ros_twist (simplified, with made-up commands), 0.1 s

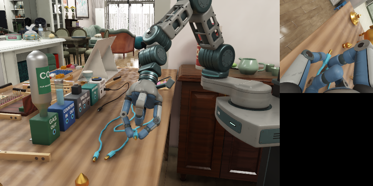R 533 212 79, 30 66 -69, 95 -28 14, 10, tips 0 -14 158, 21 0 125, 0 15 161, 23 0 99. Base. Camera 616 820 380, -14 -95 -29, -99 15 0

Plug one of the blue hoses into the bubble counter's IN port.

twist: {linear: {x: 0.057, y: -0.091, z: 0.032}, angular: {x: 0.07, y: 0.09, z: -0.69}}
gripper: {position: 0.000}
thumb: {thumb_x: 0.000, thumb_y: 0.000, thumb_z: 0.000}
index: {index_x: 0.000, index_y: 0.000, index_z: 0.000}
middle: {middle_x: 0.000, middle_y: 0.000, middle_z: 0.000}
ring: {ring_x: 0.000, ring_y: 0.000, ring_z: 0.000}
cmd_vel: {linear: {x: 0.000, y: 0.000}, angular: {z: 0.00}}
